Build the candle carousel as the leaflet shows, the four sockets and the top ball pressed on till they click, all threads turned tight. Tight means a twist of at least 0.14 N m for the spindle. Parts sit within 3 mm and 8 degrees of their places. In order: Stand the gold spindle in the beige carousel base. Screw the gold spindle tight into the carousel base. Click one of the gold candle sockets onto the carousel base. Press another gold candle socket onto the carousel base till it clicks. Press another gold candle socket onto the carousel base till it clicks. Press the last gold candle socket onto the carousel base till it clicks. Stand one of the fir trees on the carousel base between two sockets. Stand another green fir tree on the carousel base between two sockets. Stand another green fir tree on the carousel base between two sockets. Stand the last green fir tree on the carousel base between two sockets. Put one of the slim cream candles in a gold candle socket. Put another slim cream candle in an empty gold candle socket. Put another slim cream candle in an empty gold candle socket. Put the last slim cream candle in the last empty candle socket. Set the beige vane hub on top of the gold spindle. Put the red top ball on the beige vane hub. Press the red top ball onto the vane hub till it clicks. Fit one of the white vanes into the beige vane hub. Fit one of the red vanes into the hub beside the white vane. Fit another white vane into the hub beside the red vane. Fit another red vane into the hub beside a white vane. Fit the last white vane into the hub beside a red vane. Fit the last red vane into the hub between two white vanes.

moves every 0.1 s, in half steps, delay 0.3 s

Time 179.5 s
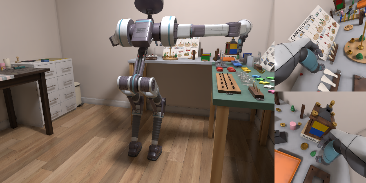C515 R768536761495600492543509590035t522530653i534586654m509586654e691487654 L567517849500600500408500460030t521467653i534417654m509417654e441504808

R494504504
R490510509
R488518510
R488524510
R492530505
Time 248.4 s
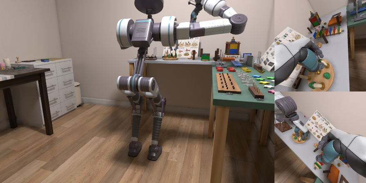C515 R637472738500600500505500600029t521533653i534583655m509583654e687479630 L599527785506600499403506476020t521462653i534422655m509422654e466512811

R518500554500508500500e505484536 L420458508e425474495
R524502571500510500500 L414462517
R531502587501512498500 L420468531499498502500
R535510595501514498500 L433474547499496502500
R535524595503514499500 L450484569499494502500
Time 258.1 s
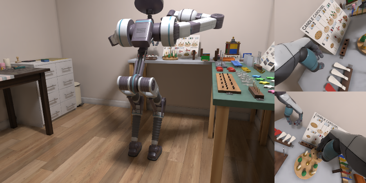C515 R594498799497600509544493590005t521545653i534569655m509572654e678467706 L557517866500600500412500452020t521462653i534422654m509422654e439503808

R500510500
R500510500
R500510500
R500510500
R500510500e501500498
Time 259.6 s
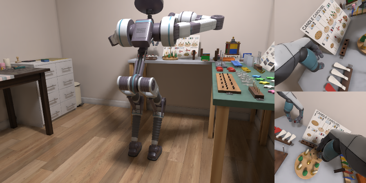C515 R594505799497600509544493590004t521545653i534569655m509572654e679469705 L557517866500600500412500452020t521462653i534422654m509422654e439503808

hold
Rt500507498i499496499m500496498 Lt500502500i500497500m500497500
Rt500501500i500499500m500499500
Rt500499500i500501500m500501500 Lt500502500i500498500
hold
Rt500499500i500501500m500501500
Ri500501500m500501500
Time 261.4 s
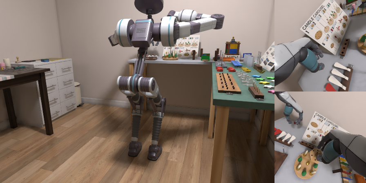C515 R594499799497600509543493590025t521536653i534581654m509581654e678467705 L557518867500600500412500452025t521465653i534419654m509419654e439503808

R596494494496472499500 L496518582517528500500
R606502491496470499500 L495522586519530501500
R610502493497470497500e525526413 L495520590519532501500
R610502493497470497500 L495522590519532501500e551494511
R606500491496470499500 L494520588519530501500
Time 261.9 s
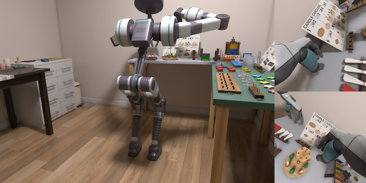C515 R611494798498600506527495596024t521536653i534580654m509580654e685470689 L556521883501599511404504471025t521465653i534419654m509419654e445504809

R595500491496472499500 L493516579517526500500
R582502493496476499500 L497516565515524501500
R563500496496482499500 L498514551513518501500
R546502498498488499500 L496508537510514502500
R526500499499494497500 L496504522
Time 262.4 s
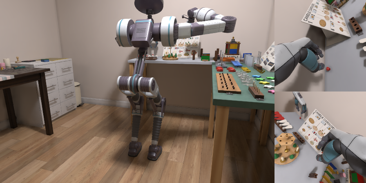C515 R638495796499600502500498600024t521536653i534580654m509580654e689476671 L555526906505597525400506499025t521465653i534419654m509419654e459503812

hold
hold
R498498499500500500500
hold
L500502500
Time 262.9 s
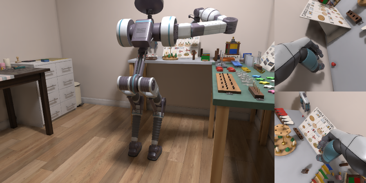C515 R649495795500600500490500600024t521536653i534580654m509580654e690478668 L555528915508595530401505510025t521465653i534419654m509419654e468501813

L501508498
L499514497
L499524497
L499528497
L499534497
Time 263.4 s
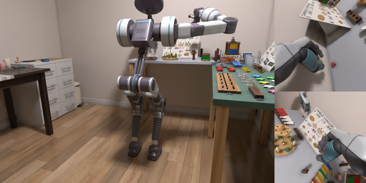C515 R649495795500600500490500600024t521536653i534580654m509580654e690478668 L555528914507595530401505509025t521465653i534419654m509419654e468501813

L498534499
L498536499
L500534500
L500534500e494512498
L500534500
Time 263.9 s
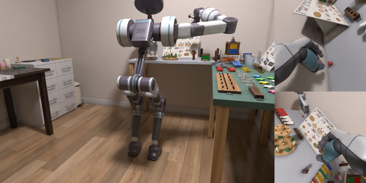C515 R649495795500600500490500600024t521536653i534580654m509580654e690478668 L554536914507595530401505509025t521465653i534419654m509419654e466506812

L500534500
L501534498
L500532500
L500530500t500498500i500501500m500501500
L500526500t500495500i500504500m500504500
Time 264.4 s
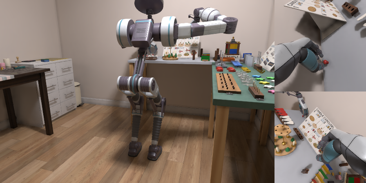C515 R649495795500600500490500600024t521536653i534580654m509580654e690478668 L554544914507595530401505509025t521465653i534419654m509419654e466510811

L500520500i500504500
Lt500495500i500505500m500505500
Lt500496500i500505500m500505500
Lt500496500i500505500m500505500
L500500500t500499500i500501500m499500500
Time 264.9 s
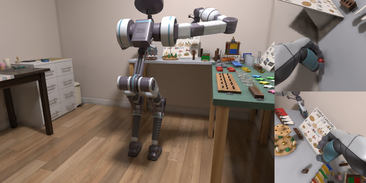C515 R649495795500600500490500600024t521536653i534580654m509580654e690478668 L554552914507595530401505509018t521461653i534422654m509422654e466513811

Lt501490497i499503498m499502498
L500500500t502481494i498507497m499506497
L500494500t503477491i498511496m500510495
L500484500t502479492
L500474500i498512496m500510496
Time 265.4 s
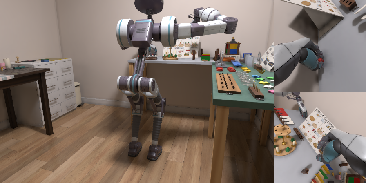C515 R649495795500600500490500600024t521536653i534580654m509580654e690478668 L555552914507595530401505509013t521459653i534425655m509425654e466514811

L500468500
L500464500
L500460500
L500462500
L500464500
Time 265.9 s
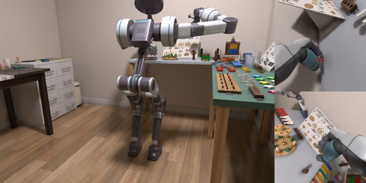C515 R649495795500600500490500600024t521536653i534580654m509580654e690478668 L555547914507595530401505509010t521456652i534425654m509426654e466512811

L500472500e499478504
L500480500
L500490500
L500496500
hold
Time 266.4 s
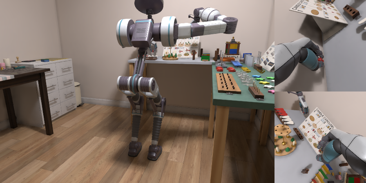C515 R649495795500600500490500600024t521536653i534580654m509580654e690478668 L555538914507595530401505509010t521456652i533426654m509426654e466507812

hold
R500500500 L506494485
L513486466
L518478447498498499500
L521472433498496499500
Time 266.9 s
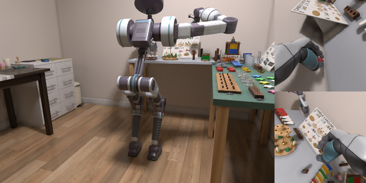C515 R649495795500600500490500600024t521536653i534580654m509580654e690478668 L555537914507595530401505509010t521456652i533426654m509426654e466506812

L526466420497496501500
L533462408496496500500
L535458402496496500500e462494494
L534460400496494500500e465490495
L534458400496494500500e474488496
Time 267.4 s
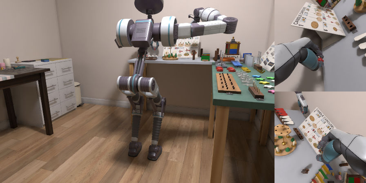C515 R649495795500600500490500600024t521536653i534580654m509580654e690478668 L560530898506595530400504507010t521456652i533426654m509426654e456508811

L535458398494496500500e484490498
L537458398496496500500e491488501
L536458400496496500500e496488500
L536458400496496500500e501484503
L534456400496496500500e505478504
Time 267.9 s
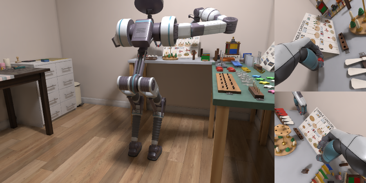C515 R649495795500600500490500600024t521536653i534580654m509580654e690478668 L569519872504596527400504501010t521456652i533426654m509426654e448506810

L534458400496494500500
L536456400496494500500
L536458400496496500500
L536460400496496500500
L534458400496496500500
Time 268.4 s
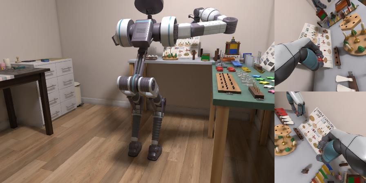C515 R649495795500600500490500600024t521536653i534580654m509580654e690478668 L577509846503597525400504496010t521456652i533426654m509426654e449502810

L534456400496496500500e540464507
L536458400496496500500e540462507
L534462406497494501500
L530474415497496501500
L525482430497496501500
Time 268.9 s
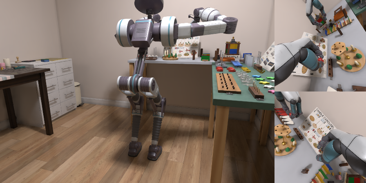C515 R649495795500600500490500600024t521536653i534580654m509580654e690478668 L586498820501597523400503492010t521456652i533426654m509426654e457495812

L517494449
L511500466
L505508481498500499500
L503512493
hold
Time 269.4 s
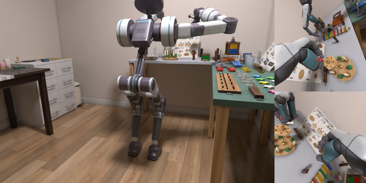C515 R649495795500600500490500600024t521536653i534580654m509580654e690478668 L593493801500598521401502489010t521456652i533426654m509426654e466489813

hold
L500500500
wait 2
L497502501500500496500
L496502500499500491500
L494504500499500487500
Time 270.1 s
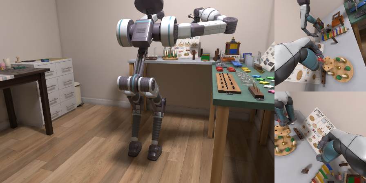C515 R649495795500600500490500600024t521536653i534580654m509580654e690478668 L593495800500598521401503489010t521456652i533426654m509426654e467490813

L494504500499500485500
L496506500501500487500
L496504500500500489500
hold
hold
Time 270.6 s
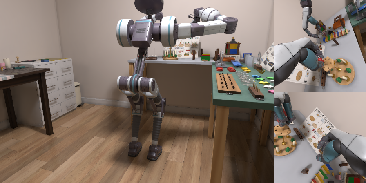C515 R649495795500600500490500600024t521536653i534580654m509580654e690478668 L593495800508598520401511488010t521456652i533426654m509426654e463494813

hold
L500506500501500498500t501480493i498513496m499509497
L500510500
L500510500501500498500
L500508500
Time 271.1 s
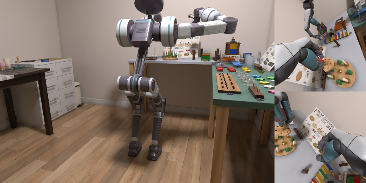C515 R649495795500600500490500600024t521536653i534580654m509580654e690478668 L592496800513597520402516489010t521456652i533426654m509426654e460497813

L500506500
L498506499
L498506499
L500506500
L500506500
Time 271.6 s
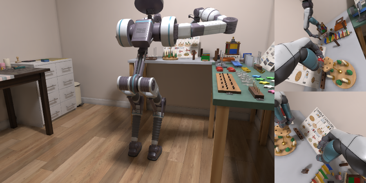C515 R649495795500600500490500600024t521536653i534580654m509580654e690478668 L593498800514597521402517489010t521456653i534426654m509427654e459499812

L500510500
L499514502
L501518503
L501522503e496504499
L502516501t504484494m500507497
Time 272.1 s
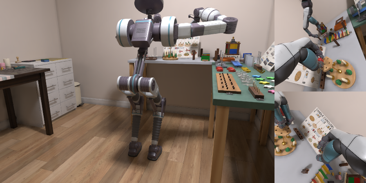C515 R649494795500600500490500600024t521536653i534580654m509580654e690478668 L592499799515597521402517489009t520456652i534426654m509427654e459500812

hold
hold
L500490500
L500482500
L500482500
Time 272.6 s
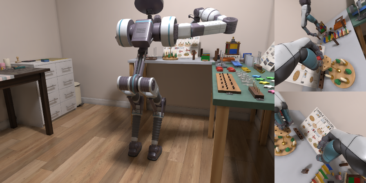C515 R649495795500600500490500600024t521536653i534580654m509580654e690478668 L592502800514597521402517489000t521450651i533429654m509431653e458501812

hold
Lt502483494i498510497
hold
L500500500500498500500
L500500500500494500500i498512496
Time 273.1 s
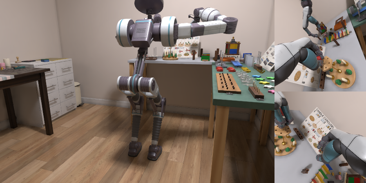C515 R649495795500600500490500600024t521536653i534580654m509580654e690478668 L592500800514597521402517489000t521450651i533429654m509432652e459500812

L501500498498488499500
L503500499496480500500
L503500499494472500500
L502498501494468500500
L503500499493466502500
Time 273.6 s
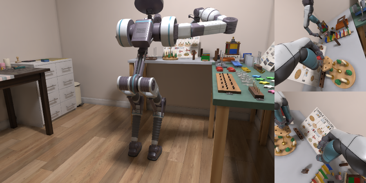C515 R649495795500600500490500600024t521536653i534580654m509580654e690478668 L592500799513597520403517483000t521450651i534429654m509432652e459499812

L503500499493464502500
L504500500495464502500
L503498499496464500500e529476503
L503498499494464500500
L503498499493464502500t501483494i497512495
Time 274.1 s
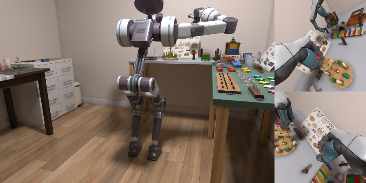C515 R649495795500600500490500600024t521536653i534580654m509580654e690478668 L593500799508598517412515454000t521449651i534429654m509432652e465496813

L504498500493464502500
L503498499495466502500e534478500
L502500501495470502500e522464500
L502500501496476500500t503483493i498510496m499507497e513458499
L500500500497482501500e509466499
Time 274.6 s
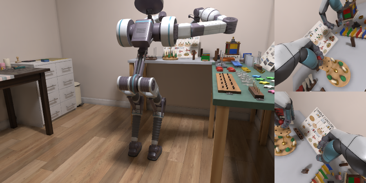C515 R649495795500600500490500600024t521536653i534580654m509580654e690478668 L593499799503599512432511428000t520449651i534429654m509432652e473492813

hold
L500498500
L500500500500500500500t503484494i497512496
hold
hold
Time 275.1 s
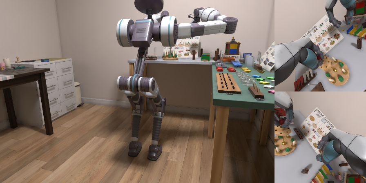C515 R649495795500600500490500600024t521536653i534580654m509580654e690478668 L593499799500600509444508418000t521448651i535429654m508433652e476485813

L500504500501500498500
L498506499500500496500
L496508499500500496500
L496508500500500496500
L497508501
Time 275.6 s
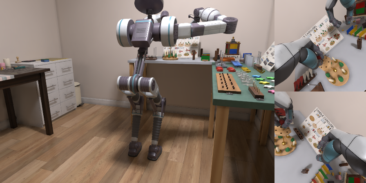C515 R649495795500600500490500600024t521536653i534580654m509580654e690478668 L593500799501600510444509418000t521448651i535429654m508433652e476485813

L500506500
L501506498
L500506500
hold
L500504500
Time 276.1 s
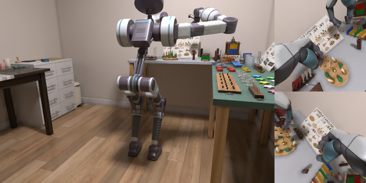C515 R649495795500600500490500600024t521536653i534580654m509580654e690478668 L593502799504599509444510418000t521448651i535429654m508433652e474487813

L500506500e498494499
L500506500
hold
hold
L500504500
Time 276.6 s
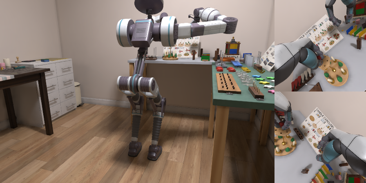C515 R649495795500600500490500600024t521536653i534580654m509580654e690478668 L593503799504599509444510418000t521448651i535429654m508433652e474488813

L500508500
L500510500t501484494i496513495m501505499
L500512500
L502514501
L502516501
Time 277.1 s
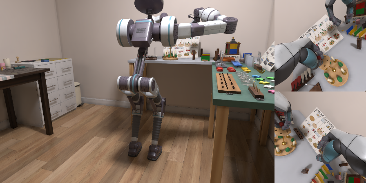C515 R649495795500600500490500600024t521536653i534580654m509580654e690478668 L593503799504599510444510418000t521448651i535429654m508434652e473488813

hold
L500518500
hold
Lt503483493i497512496m500505497
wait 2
L502508501t501492497i499506498m500503499
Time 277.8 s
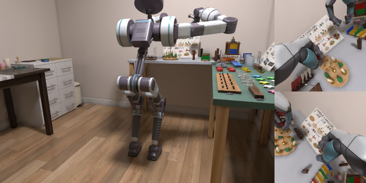C515 R649494795500600500490500600024t521536653i534580654m509580654e690478668 L593503799505599510444511418000t520448651i534429654m508434652e473488813

L502502501t500501500i500501500m500500501
Li499500500
L500502500t500501500i499499500m500499500
Lm500498500
Lt500501500i500499499m500497500
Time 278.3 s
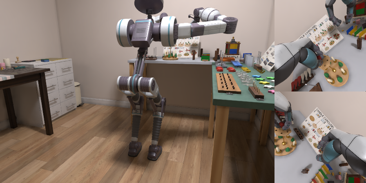C515 R649495795500600500490500600024t521536653i534580654m509580654e690478668 L593503799504599510444510418000t521449651i535428655m508434652e473488813

Lt500506500i500496499m500492501
Lt500513501i500492499m501485502
Lt500514502i500489500m501480503
Li499492500m501487502
Lt501505501i499498501m500497501
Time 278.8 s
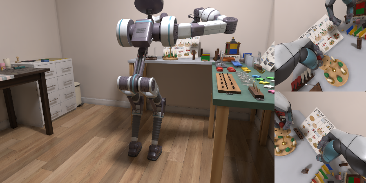C515 R649495795500600500490500600024t521536653i534580654m509580654e690478668 L593503799504599509444510418004t521452651i535424654m508432651e474488813

Li499502500
hold
Lt500501500
L502492501
L502484501
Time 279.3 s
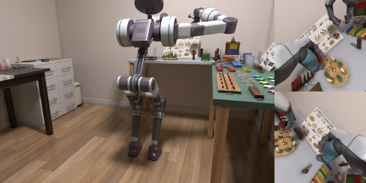C515 R649495795500600500490500600024t521536653i534580654m509580654e690478668 L593504799504599509444510418030t521466653i534415655m509416654e474488813

L504478501
L504480501
hold
hold
hold
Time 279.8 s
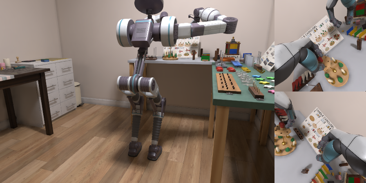C515 R649495795500600500490500600024t521536653i534580654m509580654e690478668 L593500799504599509444510418030t521467653i533417654m509416654e474487813

Lt500496500i500502500m500503500
Lt500495500i500504500m500505500
Lt500495500m500505500
Lt500495500i500504500m500505500
Lt500495500i500504500m500505500
Lt500495500i500504500m500505500
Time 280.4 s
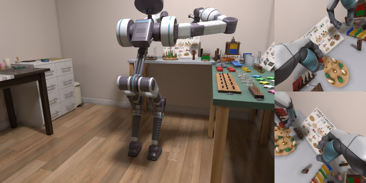C515 R649495795500600500490500600024t521536653i534580654m509580654e690478668 L593499799504599509444510418025t521464653i533418654m509419654e475486813

Lt500495500i500504500m500505500
Lt500500499i500502500m501500500
Lt500492497i500503499m500503498
L500500500t501483494i499507497m499507496
Lt502477492i498510496m499511495
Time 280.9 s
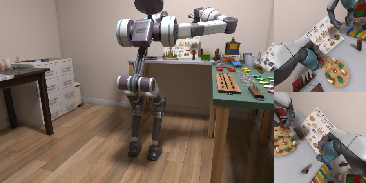C515 R649495795500600500490500600024t521536653i534580654m509580654e690478668 L593499799504599509444510418013t522458654i534424655m509426655e475486813

hold
Lt502486496i499507498m500507498
Lt502487496m500506498
hold
hold
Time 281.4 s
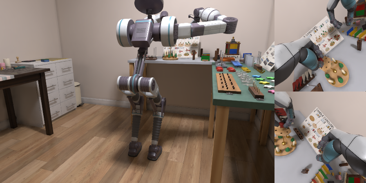C515 R649495795500600500490500600024t521536653i534580654m509580654e690478668 L593499799504599509444510418009t521455652i534424654m509427654e475486813

hold
L500502500
L500506500
L500510500
L500512500
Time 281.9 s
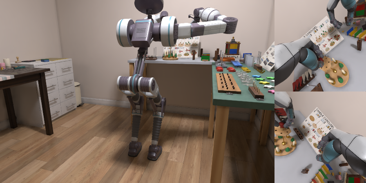C515 R649495795500600500490500600024t521536653i534580654m509580654e690478668 L593499799504599509444510418009t522455653i534424654m509427654e475486813

L500516500t501484495i498509497m499507497
L500516500t501482494i498510497m499508496
L502516501t502480493i498511496m500509496
L502502501i497512496m500507497
L500486500t501493498i498508498m500501501
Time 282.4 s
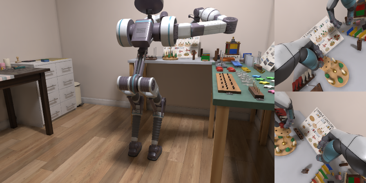C515 R649494795500600500490500600024t521536653i534580654m509580654e690478668 L593500799504599510444510418009t522455652i534424654m509427654e475487813

L500482500t501494498m500500501
Lt501493498
Lt502492497i499509497m500502499
hold
hold
